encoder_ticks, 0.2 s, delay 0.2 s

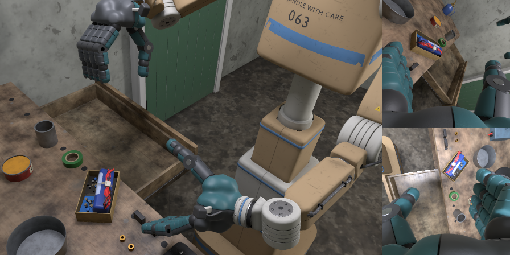R joints 37 42 105 63 -111 38, 565 -288 499, 29 29 -91, 96 -15 25, 111, tips 0 -70 180, 43 67 184, 14 67 184, -14 67 184, -43 67 184. L joints 37 8 56 83 -74 61, 652 -12 347, 18 -94 -28, -52 -34 78, 156, tips 0 97 180, 43 -93 183, 14 -93 183, -14 -93 183, -43 -93 183. Torso joints 689. Camera 1010 329 961, -59 -48 -65, -68 73 7
2464,2526,3247,2764,786,2481,111,0,-70,180,43,67,184,14,67,184,-14,67,184,-43,67,184,2471,2144,2679,2990,1203,2738,156,0,97,180,43,-93,183,14,-93,183,-14,-93,183,-43,-93,183,689

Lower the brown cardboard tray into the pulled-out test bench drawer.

2515,2444,3213,2639,785,2640,110,0,-70,181,43,67,183,14,67,183,-14,67,183,-43,67,183,2516,2132,2598,3005,1185,2745,156,0,97,180,43,-93,183,14,-93,183,-14,-93,183,-43,-93,183,689
